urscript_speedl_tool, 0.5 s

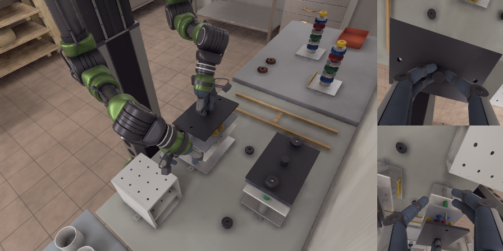R -65 584 407, 11 97 24, -97 5 24, 44, tips 0 -31 146, 12 30 147, -12 30 146. L 11 564 598, 1 100 2, -46 3 -89, 14, tips 0 15 144, 12 -15 146, -12 -16 146. Base. Camera 800, -6 73 68, 100 9 0

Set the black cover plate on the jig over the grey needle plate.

speedl(in_tool([0.000, 0.000, 0.000, 0.00, 0.00, 0.00]), a=5) # right
rq_move(165) # right
set_thumb([0.000, 0.000, 0.000]) # right
set_index([0.000, 0.000, 0.000]) # right
set_middle([0.000, 0.000, 0.000]) # right
speedl(in_tool([-0.001, 0.001, 0.013, 0.00, 0.00, 0.00]), a=5) # left
rq_move(255) # left
set_thumb([0.000, 0.000, 0.000]) # left
set_index([0.000, 0.000, 0.000]) # left
set_middle([0.000, 0.000, 0.000]) # left
set_base([0.000, 0.000, 0.000])
